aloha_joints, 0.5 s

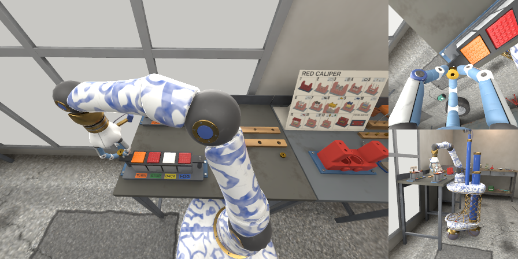R joints -37 26 37 81 -16 79 -124, 282 430 990, 1 -1 -100, -95 -31 0, 19, tips 0 -19 146, 14 8 146, -15 8 147. Torso joints 420. Base. Head 0 50. Camera 17 151 1440, 64 0 -77, 0 -100 0
[-0.647, 0.449, 0.647, 1.408, -0.277, 1.378, -2.161, 0.13, 0.000, -0.019, 0.146, 0.014, 0.008, 0.146, -0.015, 0.008, 0.147, 0.420, 0.000, 0.000, 0.000, 0.002, 0.874]

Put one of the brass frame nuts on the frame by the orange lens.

[-0.645, 0.448, 0.647, 1.438, -0.278, 1.349, -2.154, 0.02, 0.000, -0.006, 0.141, -0.003, -0.001, 0.137, 0.003, -0.002, 0.137, 0.420, 0.000, 0.000, 0.000, 0.003, 0.874]
